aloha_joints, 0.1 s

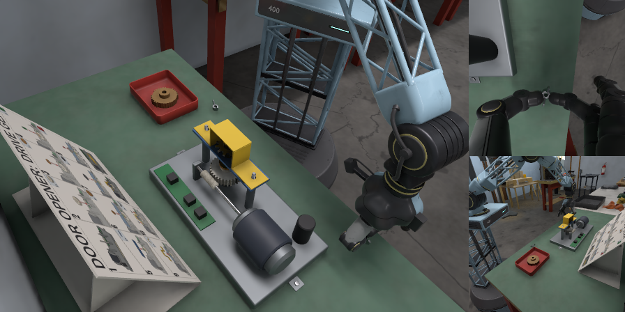R joints -8 55 37 87 -39 52 -94, 709 393 41, 0 0 -100, -88 47 0, 8, tips 0 -18 158, 30 96 176, 0 13 160, -30 100 174. Torso joints 496. Camera 1167 287 676, -61 -26 -75, -46 89 7
[-0.132, 0.955, 0.651, 1.513, -0.679, 0.905, -1.645, 0.05, 0.000, -0.018, 0.158, 0.030, 0.096, 0.176, 0.000, 0.013, 0.160, -0.030, 0.100, 0.174, 0.496]

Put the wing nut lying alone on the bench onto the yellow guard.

[-0.051, 0.899, 0.688, 1.559, -0.668, 0.930, -1.695, 0.00, 0.000, -0.011, 0.154, 0.030, 0.095, 0.176, 0.000, 0.002, 0.154, -0.030, 0.097, 0.176, 0.497]
